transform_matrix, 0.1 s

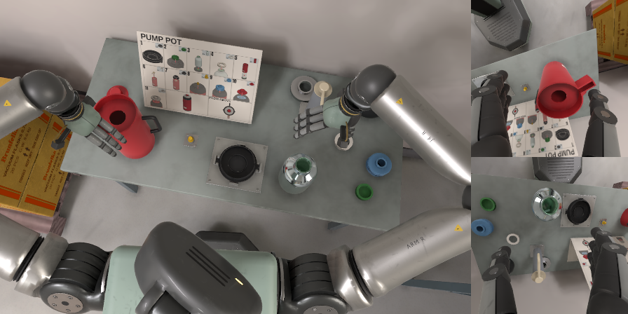R 474 -302 344, -4 18 -98, 2 98 18, 126, tips 0 -75 145, 23 74 147, 0 74 147, -23 74 147. L 445 326 329, 1 0 -100, 50 87 1, 126, tips 0 76 145, 23 -74 147, 0 -74 147, -23 -74 147. Base. Camera 112 -74 1225, 30 1 -95, 4 -100 0
right matrix: -0.999 0.017 -0.037 0.474 0.010 0.984 0.178 -0.302 0.040 0.177 -0.983 0.344; gripper: 0.126; thumb: 0.000 -0.075 0.145; index: 0.023 0.074 0.147; middle: 0.000 0.074 0.147; ring: -0.023 0.074 0.147
left matrix: -0.868 0.496 0.012 0.445 0.496 0.868 0.000 0.326 -0.010 0.005 -1.000 0.329; gripper: 0.126; thumb: 0.000 0.076 0.145; index: 0.023 -0.074 0.147; middle: 0.000 -0.074 0.147; ring: -0.023 -0.074 0.147
base: 0.000 0.000 0.000

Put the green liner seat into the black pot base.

right matrix: -0.997 0.068 -0.027 0.475 0.065 0.993 0.102 -0.320 0.034 0.100 -0.994 0.355
left matrix: -0.868 0.496 0.012 0.445 0.496 0.868 0.000 0.326 -0.011 0.006 -1.000 0.330
